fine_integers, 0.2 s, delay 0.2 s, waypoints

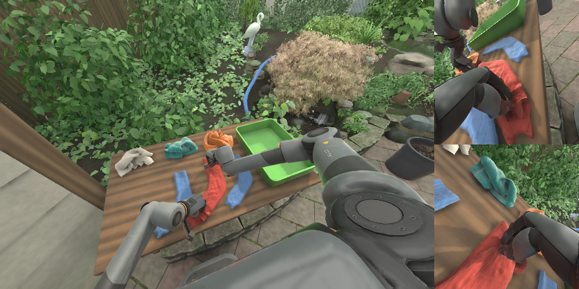R 590 -158 21, -1 0 -100, 99 14 -1, 3, tips 17 38 123, 24 58 124, 6 58 124, -14 58 121. L 361 -24 22, 1 1 -100, -57 82 0, 3, tips 17 -38 123, 24 -57 124, 6 -58 124, -14 -58 121. Base. Camera 125 -26 706, 64 -23 -73, -33 -94 0
59021,-15765,2092,-20568,-23663,72,337,1680,3787,12287,2446,5753,12409,560,5793,12407,-1354,5782,12096,36067,-2375,2180,-9354,29917,55,259,1677,-3847,12255,2444,-5733,12409,560,-5781,12417,-1354,-5782,12105,0,0,0

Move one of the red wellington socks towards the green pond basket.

59662,-15734,2070,-20492,-23811,57,2237,1667,2410,12337,2571,6635,12441,560,6680,12404,-1477,6742,12097,35705,-1867,2180,-9277,29880,10,2300,1704,-2488,12341,2568,-6699,12421,560,-6653,12423,-1476,-6725,12109,-3,0,-1
